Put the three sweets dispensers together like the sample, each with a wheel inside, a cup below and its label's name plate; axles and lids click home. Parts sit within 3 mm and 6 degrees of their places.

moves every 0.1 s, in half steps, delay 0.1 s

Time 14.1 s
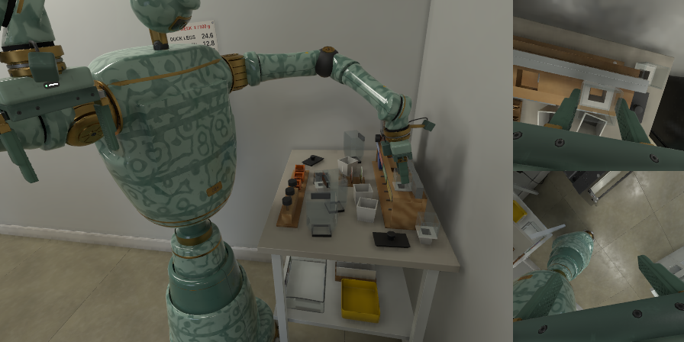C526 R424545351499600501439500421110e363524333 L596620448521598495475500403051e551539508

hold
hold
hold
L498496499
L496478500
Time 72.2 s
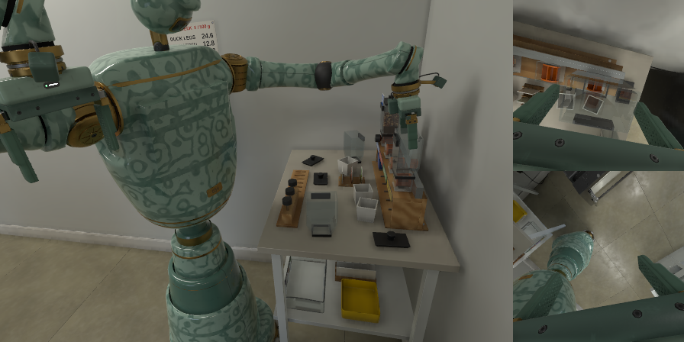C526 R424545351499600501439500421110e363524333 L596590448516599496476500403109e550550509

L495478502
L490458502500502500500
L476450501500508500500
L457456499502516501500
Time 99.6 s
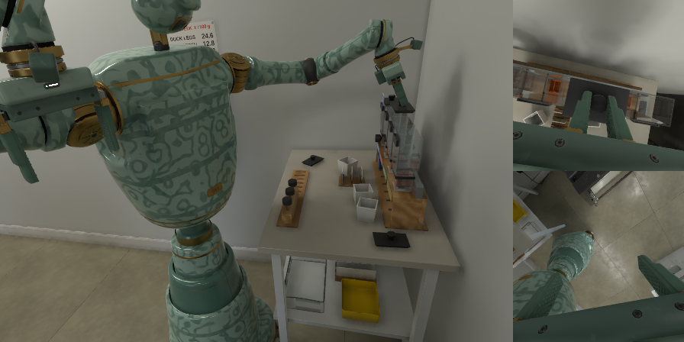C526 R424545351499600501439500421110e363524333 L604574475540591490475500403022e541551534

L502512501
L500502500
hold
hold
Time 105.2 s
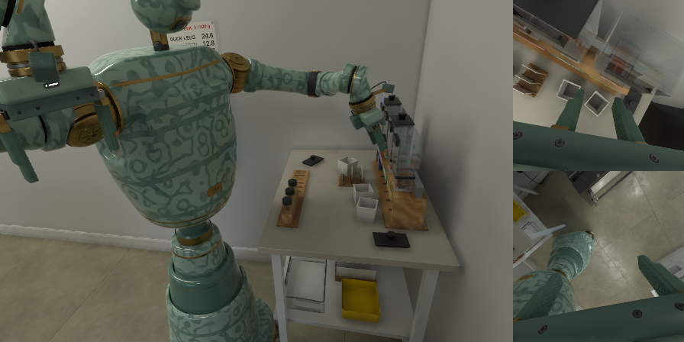C526 R424545351499600501439500421110e363524333 L578600451539592505510501401042e545563516

L487574425498472499500e497550410
L487576425498472499500
L486578426499472497500
L488578427499474497500
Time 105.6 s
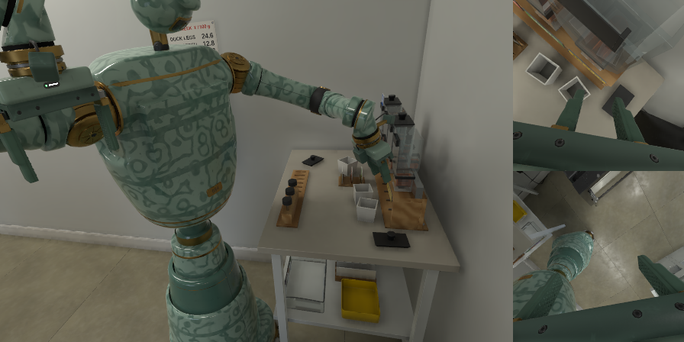C526 R424545351499600501439500421110e363524333 L575617435538591513531501405042e543573496

L491582431499478497500
L496588438499482497500
L503580453499488497500
L508562475498494499500
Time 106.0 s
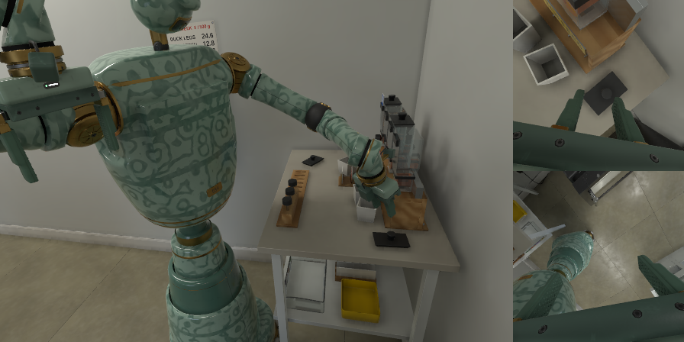C526 R424545351499600501439500421110e363524333 L574635420537591520546501411042e537580478

L509538493498496499500
L506514501
hold
L500500500
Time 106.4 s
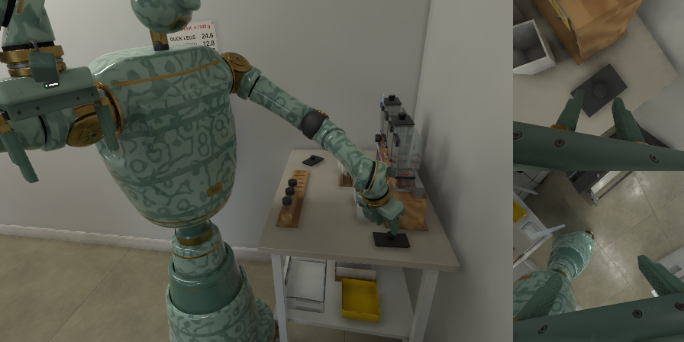C526 R424545351499600501439500421110e363524333 L575642418537590521548500412042e535581475

hold
L504506502
L512518503500502500500
L515528504
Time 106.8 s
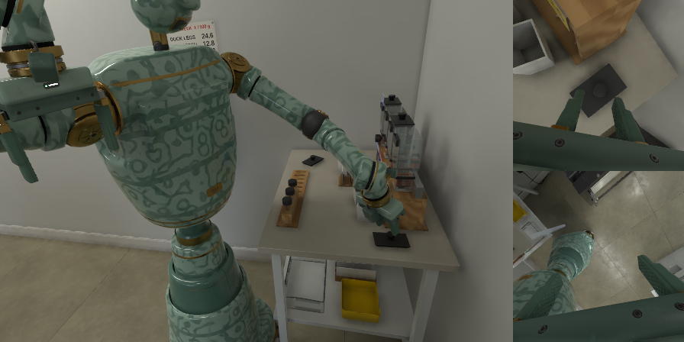C526 R424545351499600501439500421110e363524333 L576643418537590520548500412042e535581475

L517532507
L514530508
L510526507500500500500
L507516505
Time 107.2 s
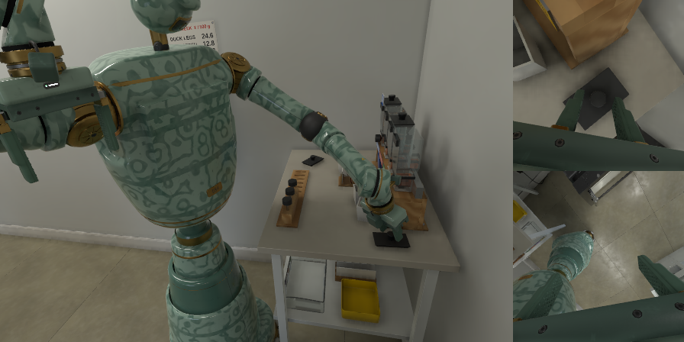C526 R424545351499600501439500421110e363524333 L580650420537590520547500412042e534582473

hold
hold
L500500500
L500500500
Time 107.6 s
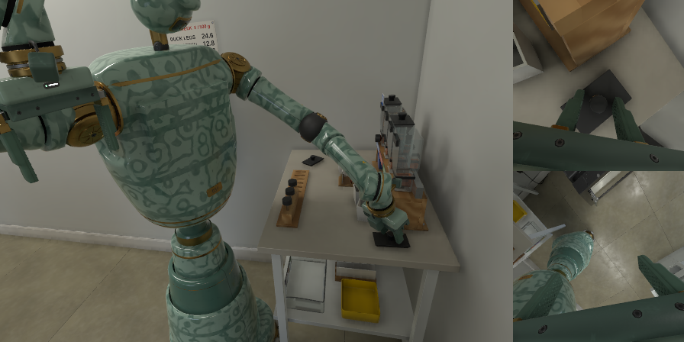C526 R424545351499600501439500421110e363524333 L580651420537590521547500412042e533582473

hold
hold
L500498500500500500460
L500498500500500500460
L500500500500500500460
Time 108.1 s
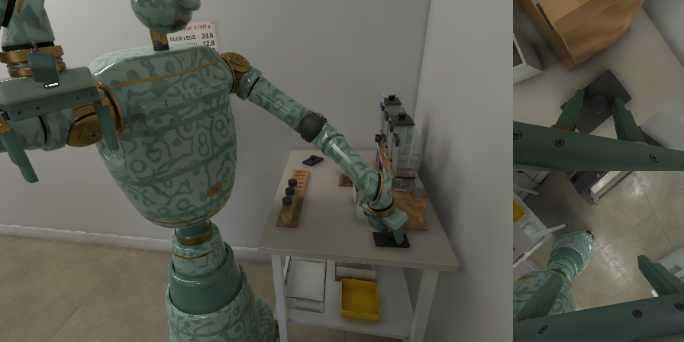C526 R424545351499600501439500421110e363524333 L580651420537590521547500412025e533582473

hold
L499496502
L499476502
L499452502
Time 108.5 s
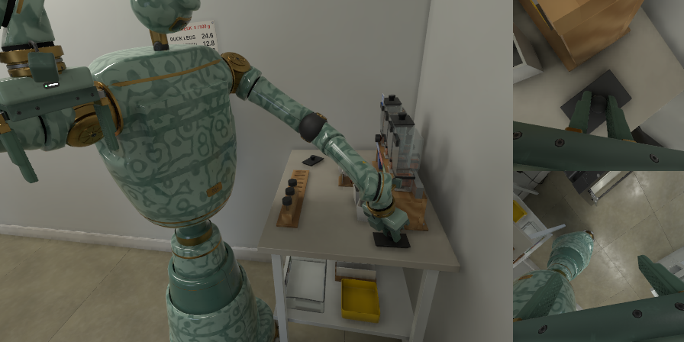C526 R424545351499600501439500421110e363524333 L580650420537590521547501412022e534582474

L497424503501508503500e525476528
L496406509499518506500
L494402519501528509500
L490408528500538511500
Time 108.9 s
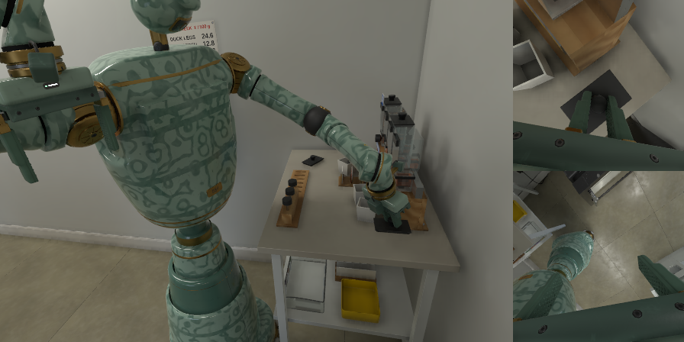C526 R424545351499600501439500421110e363524333 L579633421537592516539501408022e540576483

L488414534500546511500
L488418534500550511500
L488424532499552508500
L488426532499554508500
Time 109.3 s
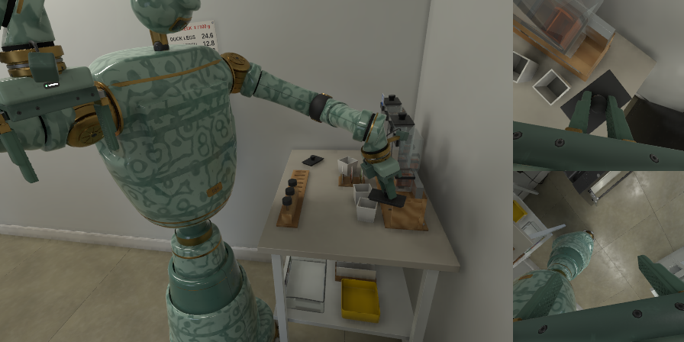C526 R424545351499600501439500421110e363524333 L577615428534594504505502400022e545570498

L488428534498556506500
L488428532497556503500
L490428533497556503500
L492426534496556500500
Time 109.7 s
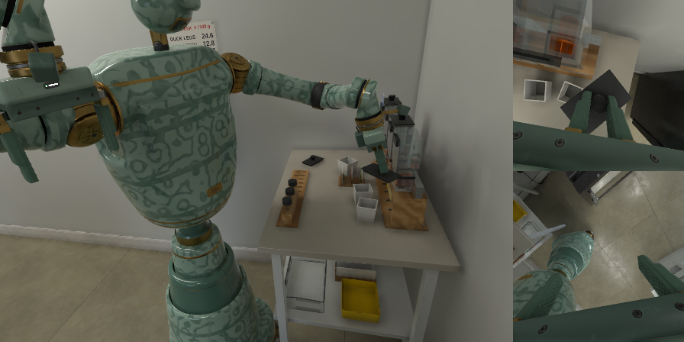C526 R424545351499600501439500421110e363524333 L574599435529595489464500407022e546563512

L495426537494556498500
L497424538494554498500
L503422538493552495500
L515420537492550492500
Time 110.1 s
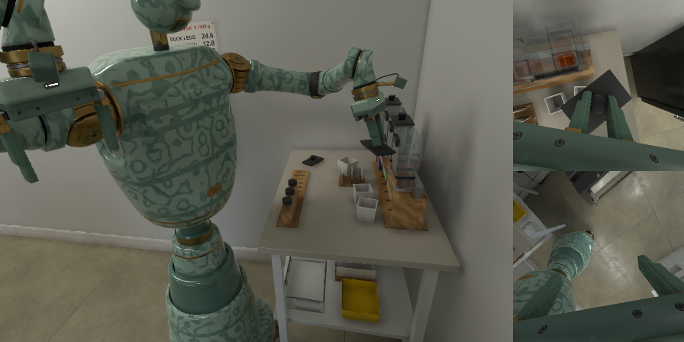C526 R424545351499600501439500421110e363524333 L573583443523594474430498429022e545557524

L539424532492546492500
L563436520494538493500
L586472502496524494500
L593514485497510497500
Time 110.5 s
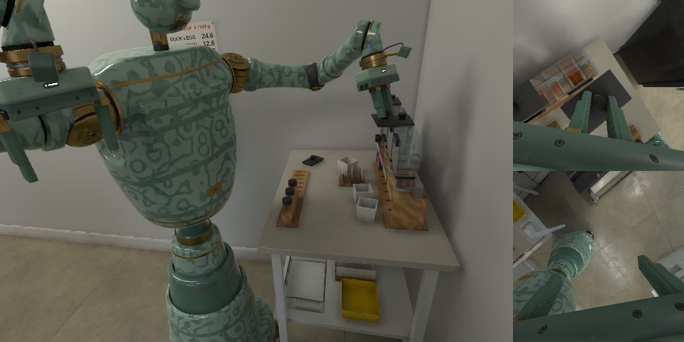C526 R424545351499600501439500421110e363524333 L583568449517591463411499455022e545553523

L569540486e506532455
L535544493
L511530500
L502512501501500498500
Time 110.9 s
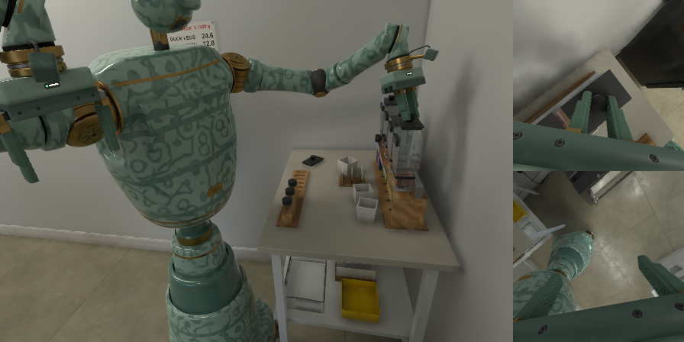C526 R424545351499600501439500421110e363524333 L596576446517591462410499457022e546559517

L500502500
hold
hold
hold
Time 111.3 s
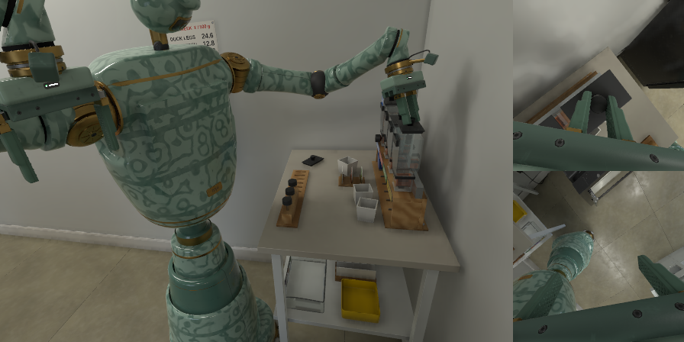C526 R424545351499600501439500421110e363524333 L596576446517591462410500457022e546559517

L499502502
L500506500501498498500
L500510500
L500510500
L500508500
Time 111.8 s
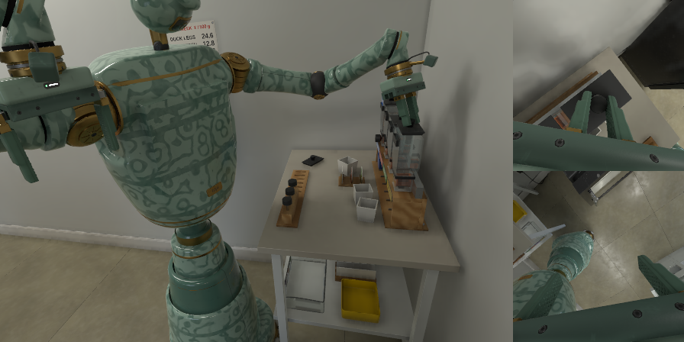C526 R424545351499600501439500421110e363524333 L596578446518591463410500456022e546560518

L500510500
L499512502
L499510502
L500508500
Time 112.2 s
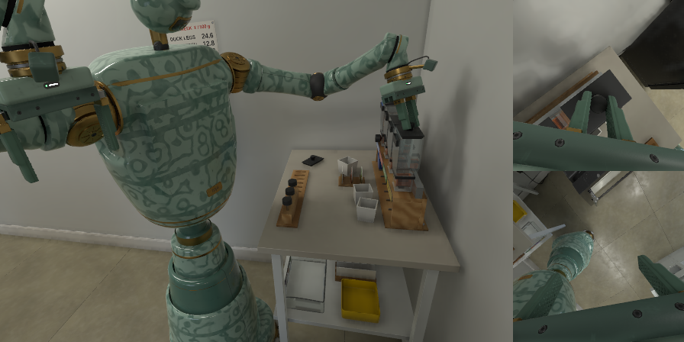C526 R424545351499600501439500421110e363524333 L596581446518591463410500456022e545561518

L498510499
L498512499
L500516500
L500522500
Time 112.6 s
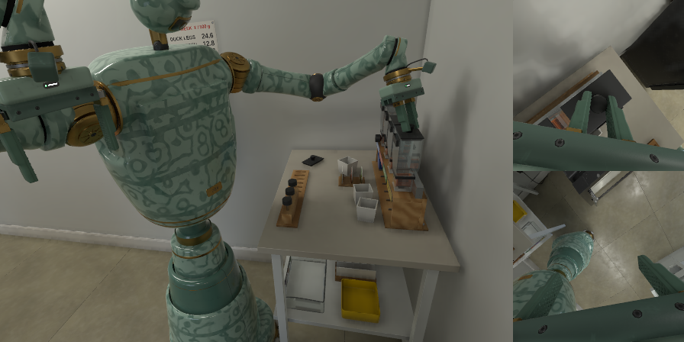C526 R423545351499600501439500421110e363524333 L596581446519591462410501456022e545561518

L500526500
L500530500
L500534500
L504502500500500500500
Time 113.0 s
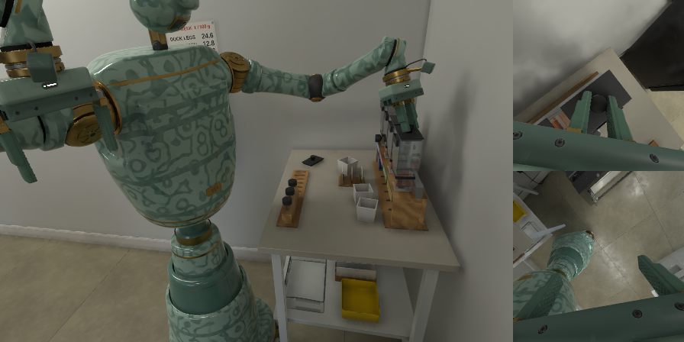C526 R423545351499600501439500421110e363524333 L596582446520590461410501456022e544562519

L502502501504500502500
hold
L497502501502500501500
hold
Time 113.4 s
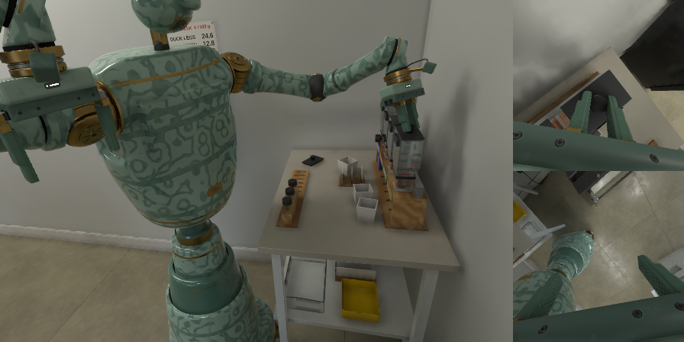C526 R424545351499600501439500421110e363524333 L596582446520590462410501456022e545562519

hold
hold
L497500501502500501500
hold
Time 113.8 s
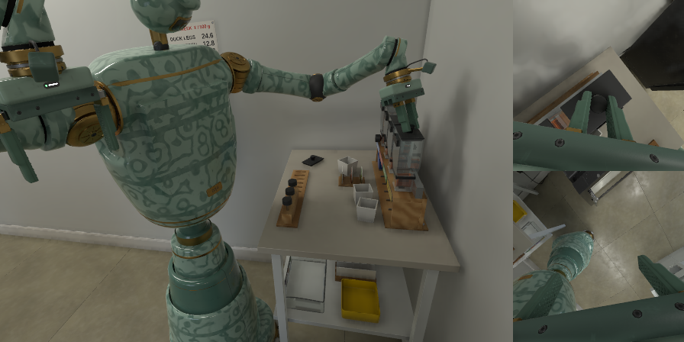C526 R424545351499600501439500421110e363524333 L596582446519590462410501456022e545561519

L499500502501500503500
hold
hold
hold
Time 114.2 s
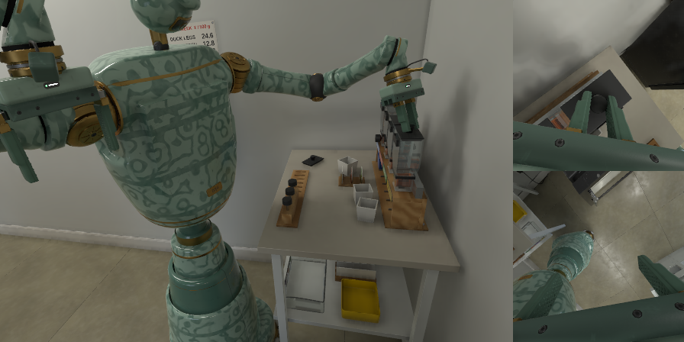C526 R424545351499600501439500421110e363524333 L596582446519591463410501456022e545561519

L498500499500500500520
hold
L500498500
hold
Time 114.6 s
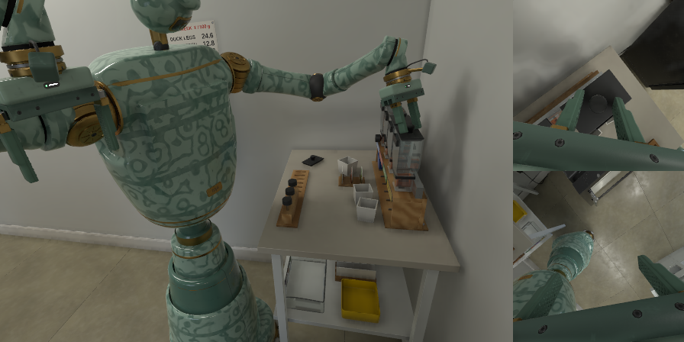C526 R424545351499600501439500421110e363524333 L596582446519591463410501456042e545561518

L498488506
L492470514
L483462534500498500500
L468468560500494500500
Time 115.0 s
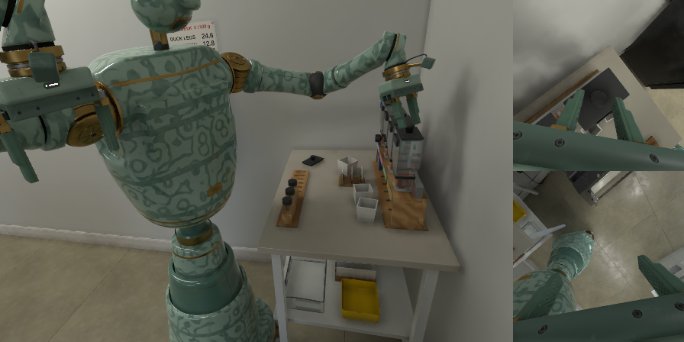C526 R424545351499600501439500421110e363524333 L594577450519591463410501456042e545558522

L458492584502490501500
L451520599501488503500
L450540602501486503500
L453546600501484503500
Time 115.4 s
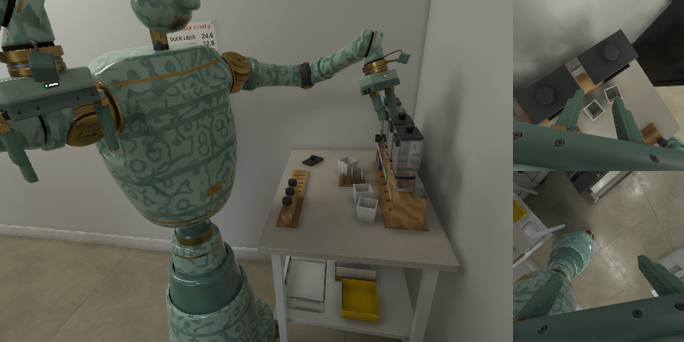C526 R424545351499600501439500421110e363524333 L585580470522591465415501448042e533550546

L454548591501484503500e418342589
L454552591502484501500e419336557
L456554597502482501500
L457554601500480500500
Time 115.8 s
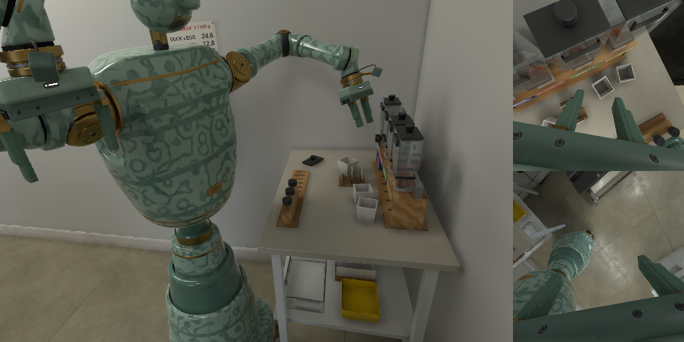C526 R423545351499600501439500421110e363524333 L575591490526592469422501437042e517519560

L456554599500480500500
L456556599502480501500
L456556597502480501500
L456558597500478500500
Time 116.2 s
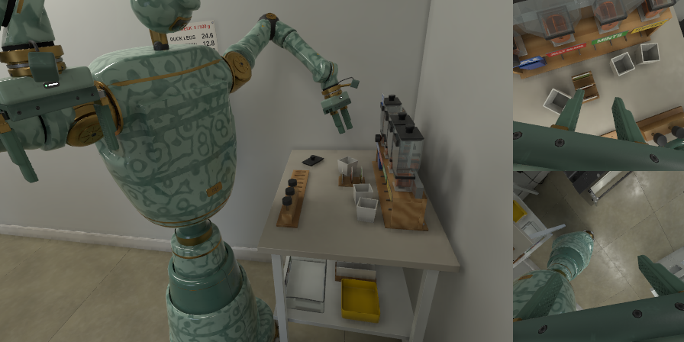C526 R424545351499600501439500421110e363524333 L565603511530592474433501426042e505508562

L456558597500478500500e467490512
L456558599500480500500e467506516
L456556599500480500500e471510516
L455556596500482500500e479510513
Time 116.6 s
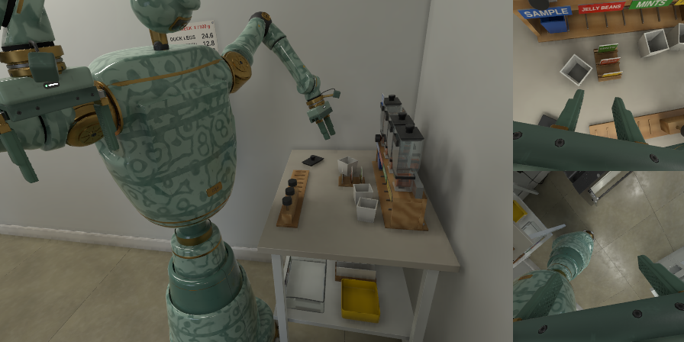C526 R424545351499600501439500421110e363524333 L556616532535591478445500416042e498508565

L456558599500482500500
L456560599500484500500
L459562596500486500500e534516493
L464568589500486500500e538536497
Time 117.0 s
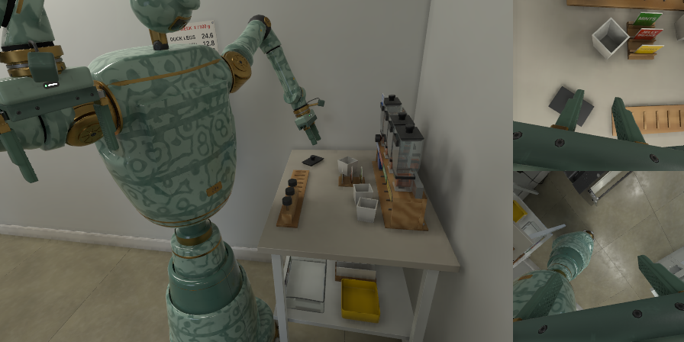C526 R424545351499600501439500421110e363524333 L546629553538591481455500411042e501511565

L476566570500490500500
L493556543501494498500
L503540519
L504518506502498501500
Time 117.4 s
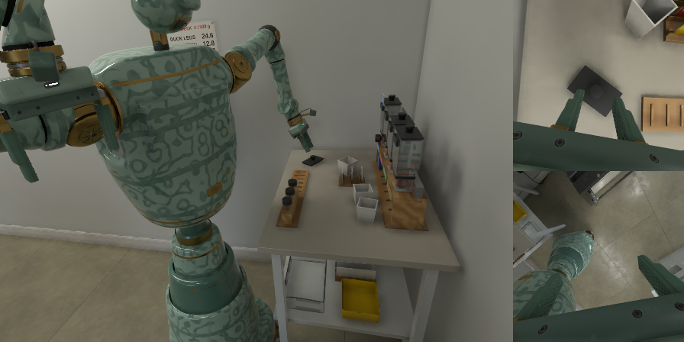C526 R424545352499600501439500421110e363524333 L543641563539590483460500408042e507521566

hold
hold
hold
hold
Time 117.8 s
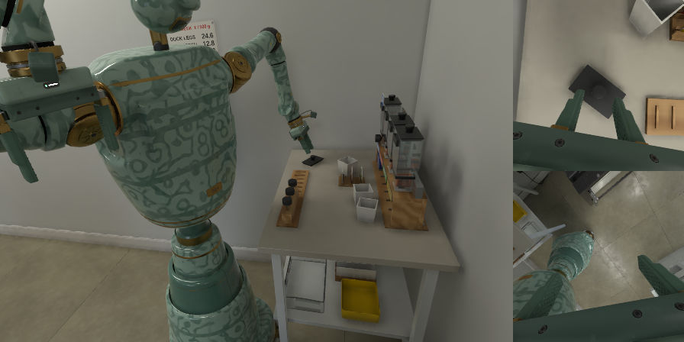C526 R424545351499600501439500421110e363524333 L544641564539591484460500408042e507521566

hold
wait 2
L503512497
L507524494498502499500
L512530492
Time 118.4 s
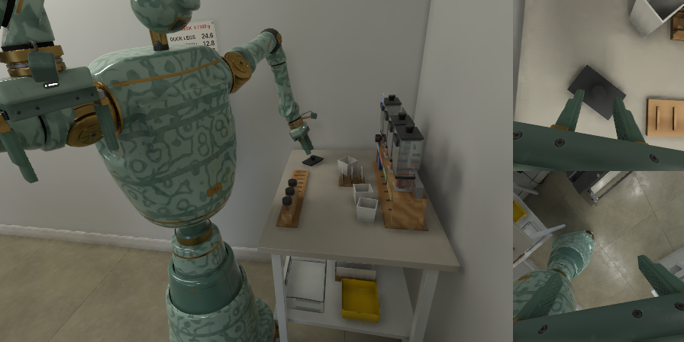C526 R424545351499600501439500421110e363524333 L544644563539591483460500408042e509524566

L514532493
L513528495
L511520496
L505512498
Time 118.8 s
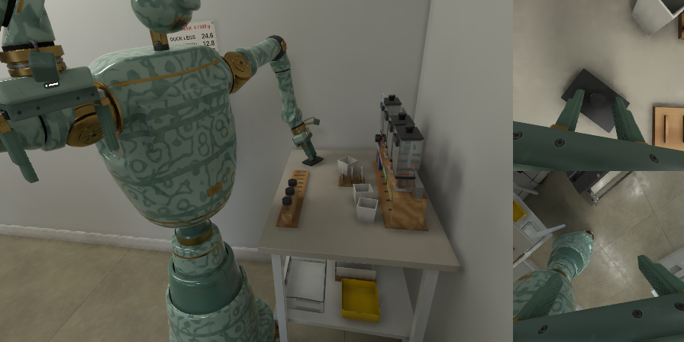C526 R424545351499600501439500421110e363524333 L547650562539590482459500409042e512530565

hold
hold
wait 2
L500498500500500500460
L500498500500500500460
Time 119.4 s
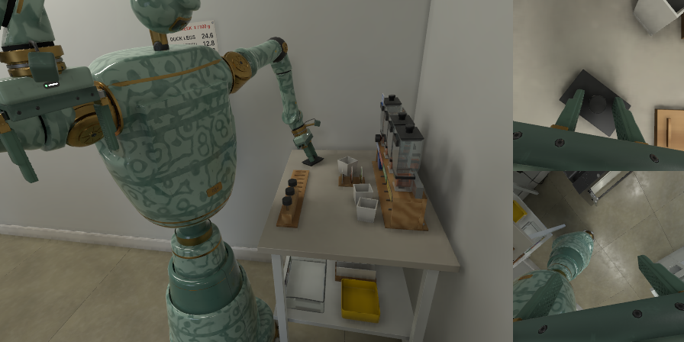C526 R424545351499600501439500421110e363524333 L547651562539590483459500409042e512530565

L500500500500500500460
hold
L499496502
L499478502
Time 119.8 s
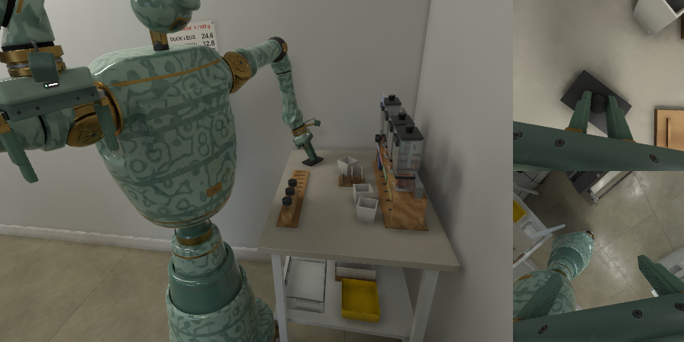C526 R424545351499600501439500421110e363524333 L547650562539591483459500409022e512530565

L501452498
L506422492500498500500
L513400484499494502500
L529400467499490502500
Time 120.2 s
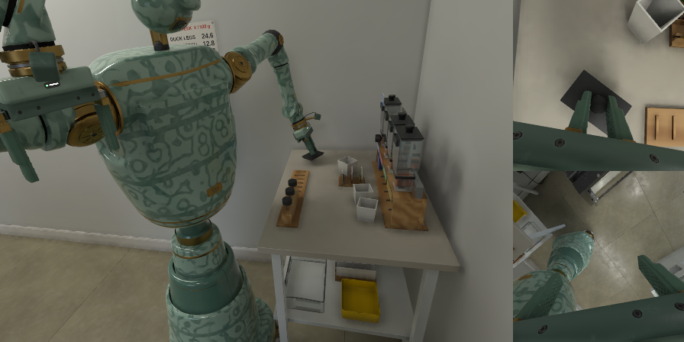C526 R424545351499600501439500421110e363524333 L548638561539591484461500408022e506516565

L545408450499488502500
L556414441500484500500
L558418440500482500500
L556420441498480499500
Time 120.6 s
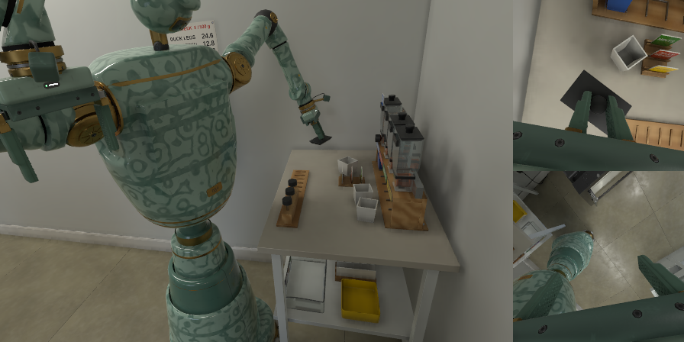C526 R424545351499600501439500421110e363524333 L559618550540591488471500404022e502504562

L556422441499480502500
L559420438500478500500
L559422438500478500500
L560424441498478499500
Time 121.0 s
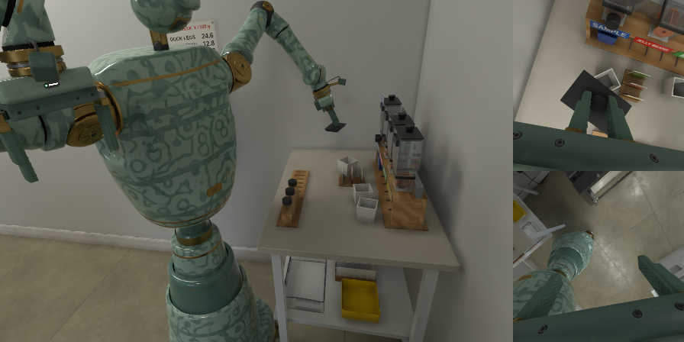C526 R424545351499600501439500421110e363524333 L571601537540591495487501401022e503497557

L560424441498478499500
L563426440499480497500
L567426440499480497500
L573430436499482497500
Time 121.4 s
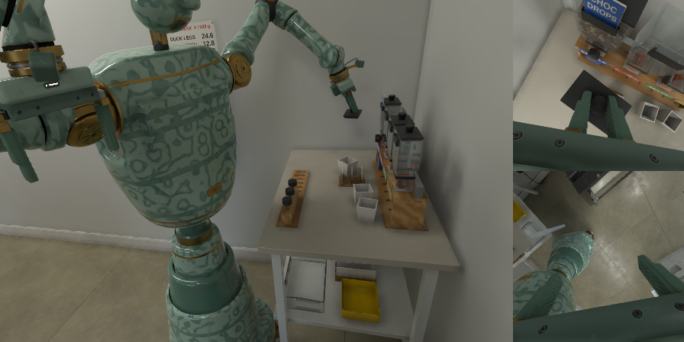C526 R424545351499600500439500421110e363524333 L585585524541591502504500400022e510493549

L578436434499484497500
L586450432499484497500
L588466431499486497500
L570502447
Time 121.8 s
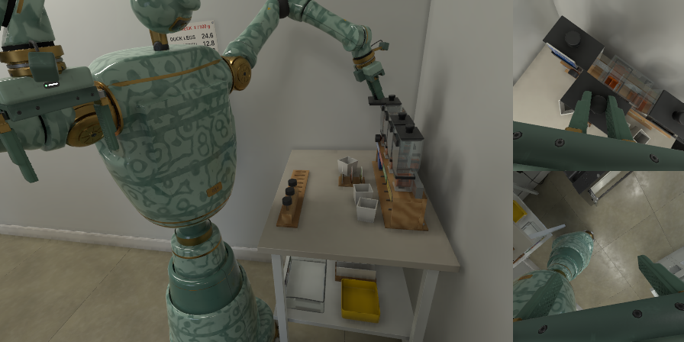C526 R424545351499600500439500421110e363524333 L602573510541591508517501401022e524493536

L549528467499498497500
L525524487
hold
hold
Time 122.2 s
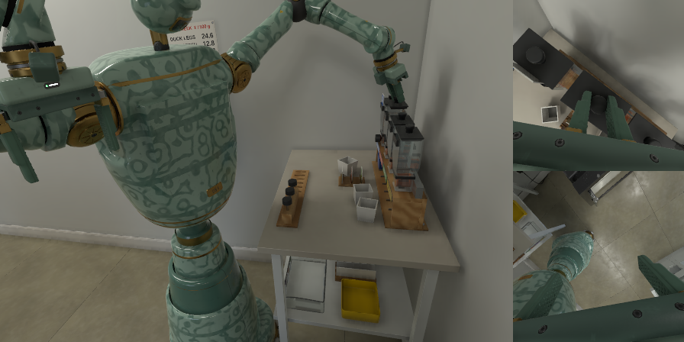C526 R424545351499600501439500421110e363524333 L611576503541591508519500402022e530496531

hold
L500502500
L500506500
L498508499
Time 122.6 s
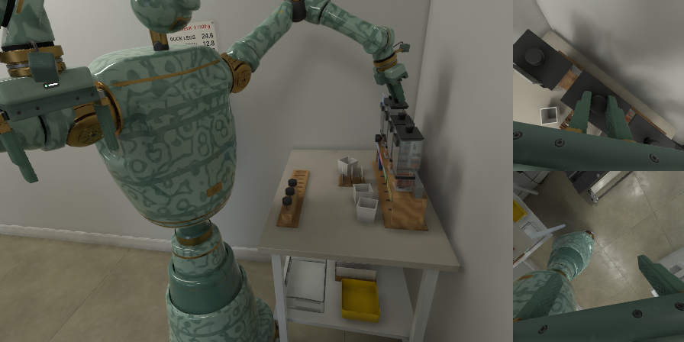C526 R424545351499600501439500421110e363524333 L611577503542591508519500402022e531497531

L496510498501502503500
L497510497
L499510497
L500510500
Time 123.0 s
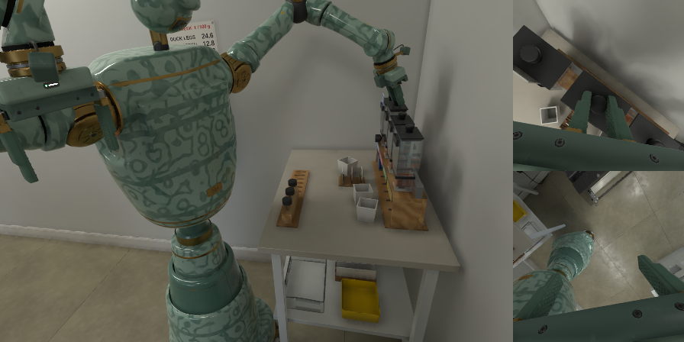C526 R424545351499600501439500421110e363524333 L611579503541591508518501402022e531497530

L499510502
L499510502
L497510501
L498510499
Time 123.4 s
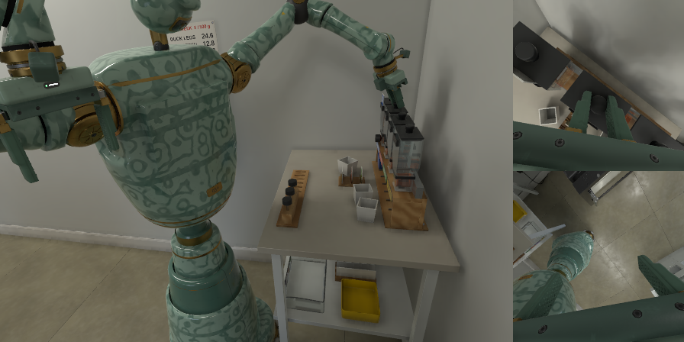C526 R424545351499600501439500421110e363524333 L611581503541591508518501402022e532498530

L500514500
L500518500
L499524502
L499526502
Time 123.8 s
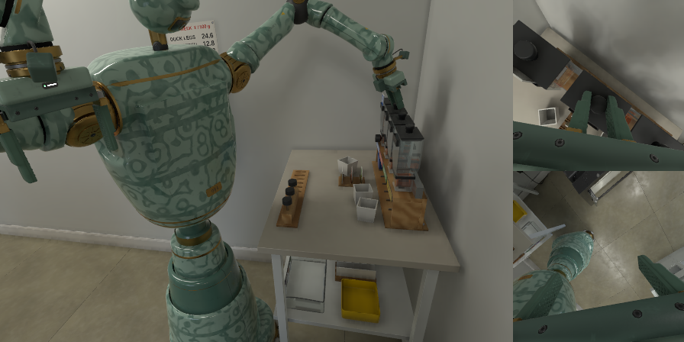C526 R423545351499600501439500421110e363524333 L611581503542591509518501402022e532498529

L499532502
L501536503
L504504502499500502500
L503504503500500504500
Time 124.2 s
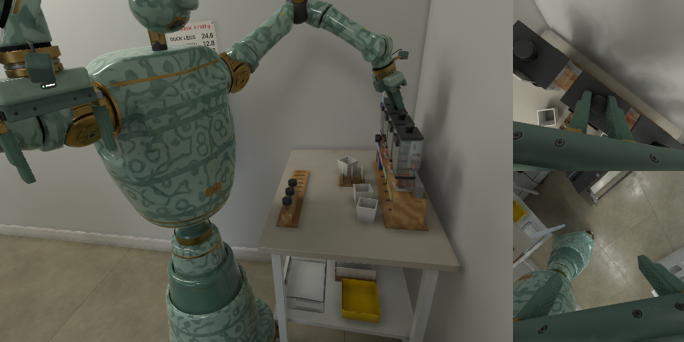C526 R423545351499600501439500421110e363524333 L611581503543590508518501402022e532498530

L504504502
hold
hold
hold
